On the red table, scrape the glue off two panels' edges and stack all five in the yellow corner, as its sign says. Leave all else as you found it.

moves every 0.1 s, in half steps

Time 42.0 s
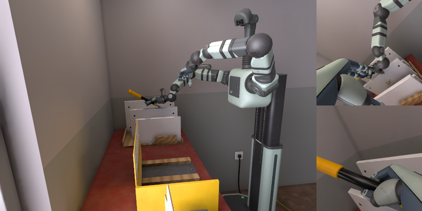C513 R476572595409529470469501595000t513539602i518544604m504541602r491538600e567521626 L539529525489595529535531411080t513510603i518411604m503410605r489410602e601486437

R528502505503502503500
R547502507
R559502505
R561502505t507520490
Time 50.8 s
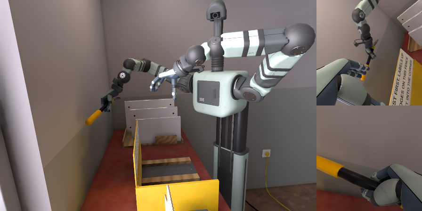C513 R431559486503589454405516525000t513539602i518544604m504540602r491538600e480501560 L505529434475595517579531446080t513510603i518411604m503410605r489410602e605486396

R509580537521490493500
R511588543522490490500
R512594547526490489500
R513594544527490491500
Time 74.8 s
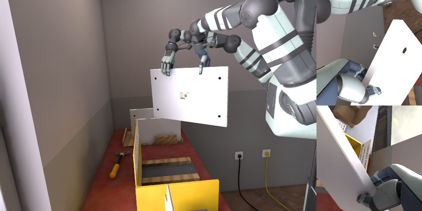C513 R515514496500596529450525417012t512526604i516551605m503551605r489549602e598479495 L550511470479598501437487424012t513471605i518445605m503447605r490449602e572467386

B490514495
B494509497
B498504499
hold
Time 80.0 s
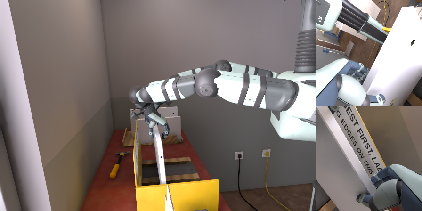C513 R492576477522596519404525485012t513526604i516551604m504550604r489549602e578509473 L496576435487598518401487499036t513485604i518436606m503436605r489436603e541516393

L507500504
hold
L507498502
Rt504534482m500492497r500496499
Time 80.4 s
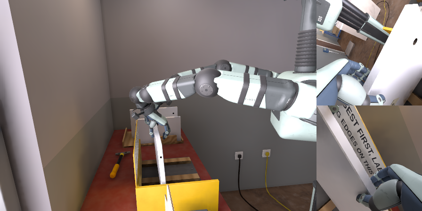C513 R493576477522596519404525485012t514526604i516551604m504550604r489549602e578509473 L496576436487598518401487499036t513485604i518436606m503436605r489436603e541515394

hold
L504494501
L504468499
R511510510500502500500 L505436497499498502500
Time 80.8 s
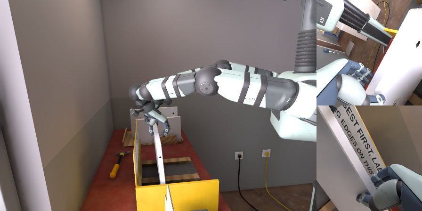C513 R492576477521596519404524485012t514526604i516551604m503551605r489549602e578509473 L496572435487597518401486499036t513485604i518436606m503436605r489436603e541514393

R526512514498502507500 L511434493498492500500
R545512515497500513500e524448554 L516450490498486499500e508460483
R558514516497500519500t503533483r501495498e533446572 L517460487499480496500e509458477
R569516519496500524500e544448584 L518466483499476496500e508460465
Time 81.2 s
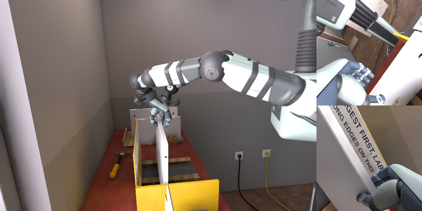C513 R500577477509598516402511484012t514526604i516551604m503551605r489549602e583498482 L499561432486598515402488487036t513485604i518436606m503436605r489436603e543503389

R582520520495500528500e551454586 L522472480499472496500
R589530518492498533500e552468584 L525474475499466494500
R595540517490498535500 L526474473499464494500
R595548517490498535500 L526472473499464494500
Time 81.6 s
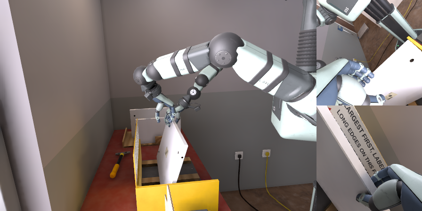C513 R518580479482598510403484483012t514526604i516551604m503550604r489548602e596488500 L504555426487598511408492463036t513485604i518436606m503436605r489436603e546493378

R589554518492498533500 L522472474499464494500
R581560517491498531500t501533483m500493498r500497499 L519474477499464494500
R572564515491498529500 L519476477499466494500
R565564510492498527500e518614586 L519478477499468494500
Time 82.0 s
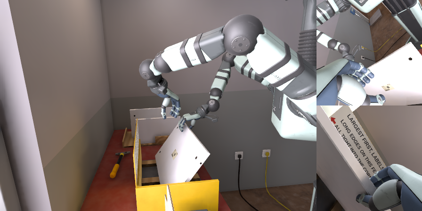C513 R534590481459591503410460483012t514525604i515550604m502550605r489548602e603497517 L509549421488599507421495439036t513485604i518436606m503436605r489436603e551485366

R559562505492498525500e529644590 L518478475499470496500
R557558506492498525500e540662576 L520476472499470496500
R562560507494498526500e540666550 L525472469499468496500
R564574506495498528500t500527489i501486495m501494498r501497499e529660515 L528470466499464496500
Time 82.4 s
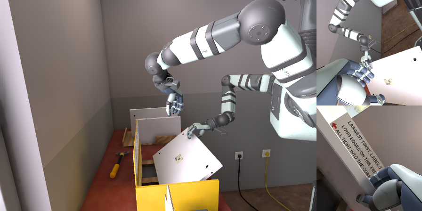C513 R544603483440580498421441483013t514525604i515551604m502551605r489549602e610531533 L513544415491599504438498422036t513485604i518436606m503436605r489436603e558480355

R559582504494498526500t499510497i501495499m500498499r500499500e539646500 L528470466499462494500
R550582502496498524500t500499500i500499500m500499500r499500500e554628494 L525472469499462494500
R542582502495500522500i500500499m500500499r500501500e556612484 L522474472499466494500
R536580503497500519500t500501500i499500500m500501500e549598473 L520476474499470496500
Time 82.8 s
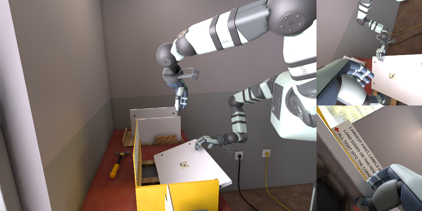C513 R554621484425566495435425485021t514518605i516553604m502552605r488550602e621562531 L518538409494600502461499408036t513485604i518436606m503436605r489436603e566477344

R527564501498500515500i500501500r500502500e538576472 L515484480500478498500
R520554499499500511500t500503499i500503500m500503500r500503500e532560471 L509490487500488498500
R512548499498500509500t500501499i500507500m500508500r500509500e527550470 L505496495
R510544499500500506500t499502499i501507501m501508500r501509500e525546469
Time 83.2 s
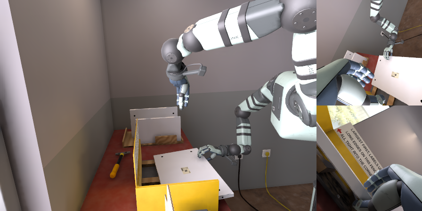C513 R557633484419558494443419485032t514513605i515557604m502558605r488556602e629578524 L519536407496600501469500405036t513485604i518436606m503436605r489436603e569477340

R515530500499502504500t499505499i502505501m501505500r501507500e522530480 L502500500500500500500
R521512501t499509499e521516493
R533504502t499510499e528504505
R544502503t499508499e537500509
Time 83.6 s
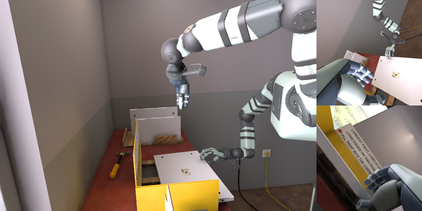C513 R563636484418557494444418486029t512519604i517560605m503561605r489561602e634582521 L519536407496600501469500405036t513485604i518436606m503436605r489436603e569477340

R550500504t499506499e544500509
R550502504t500499500e541500508 L502500500
R532502504t501497501e526500506
R511500501
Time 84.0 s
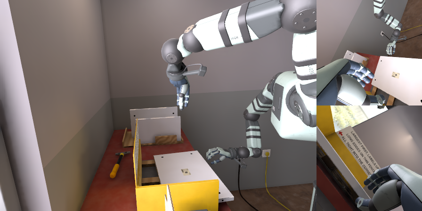C513 R571637485418557494444418486028t512519604i517561605m503561605r489561602e642582523 L520536407496600501469500405036t513485604i518436606m503436605r489436603e569477340

hold
Rt500499500
hold
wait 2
L501498498
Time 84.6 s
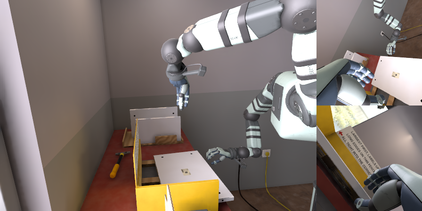C513 R571637485418557494444418486030t513518604i517561605m503561605r489561602e642582523 L520536407496600501469500405036t513485604i518436606m503436605r489436603e569477340

hold
hold
hold
R503498487499500490500t500503500i500497500m500496500r500497500e506490509
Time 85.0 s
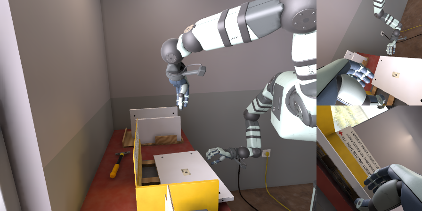C513 R571637485419558494443419486030t513518604i517560605m503561605r489561602e642582523 L519536407496600501469500405036t513485604i518436606m503436605r489436603e569477340

R503496472501502479500t500505500i500495500m500495500r500495500e511482518
R505494462501504471500i500495500m500495500e505480519
R506492457500504467500t500504500i500495500m500495500r500495500
R505492455499502465500t500504500i500495500m500495500r500495500
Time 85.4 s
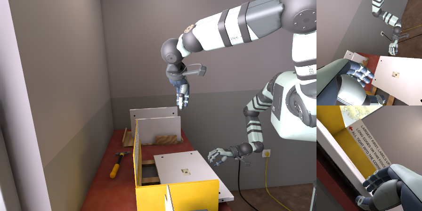C513 R572636477434575496426434488018t513523604i517554605m503554605r489555602e643578527 L519536407496600501469500405036t513485604i518436606m503436605r489436603e569477340

R503494454499502465500i500495500m500495500r500495500
R505494453499504465500t500504500i500495500m500495500r500495500
R503496454499504465500t500504500i500494500m500495500r500495500
R495496456499502465500t500504500i500494500m500494500r500495500
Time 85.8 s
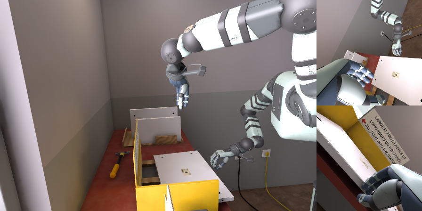C513 R573636467456590497411456490007t513528604i517548606m503548606r489548602e639577527 L519536407496600501469500405036t513485604i518436606m503436605r489436603e569477340

R484496461498502469500t500504500i500494500m500494500r500495500
R458498474498502478500t500504500i500495500m500495500r500495500
R434500486500500485500t500504500r500496500
R421500491502500491500t500504500 L502500500
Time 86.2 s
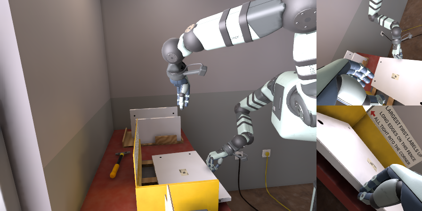C513 R564636462470595497405470490000t513530605i517539605m504537603r490541602e628574526 L520536407495600501469499405036t513485604i518436606m503436605r489436603e569477340

R414502493500500492500t500506500
R427504496500500494500t500504499i500501500m500504502
R442504498t500507498i500499500m500504502e472494489
R451504496500500498500i501500500e480502487
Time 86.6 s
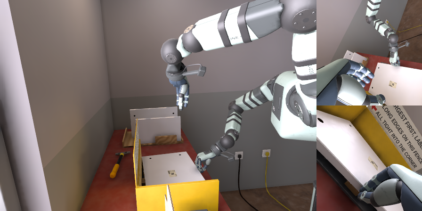C513 R550636460474596498404474490000t512531605i517538604m504535601r490539601e619571525 L519536407496600501469500405036t513485604i518436606m503436605r489436603e569477340

R458504496
R465504501i500503501
R477504506
R504502516
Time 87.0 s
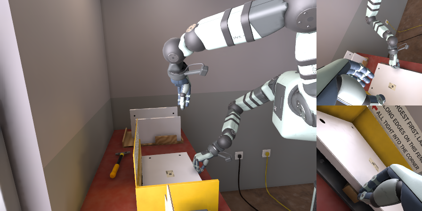C513 R547635460474597498404474490000t512530605i517537603m504535601r490538600e616571523 L520536406495600501469500405036t513485604i518436606m503436605r489436603e569477340

R528498530i501504501
R534496551
R527494574m500501501e550470541
R513494590e550464541
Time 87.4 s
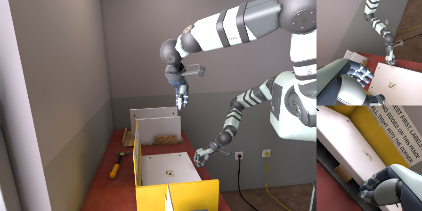C513 R552635472474597498404474490000t513534605i518542605m504540605r489542602e624566530 L519536407496600501469500405036t513485604i518436606m503436605r489436603e569477340

R501498599
R491500603
R491500601
R491500601
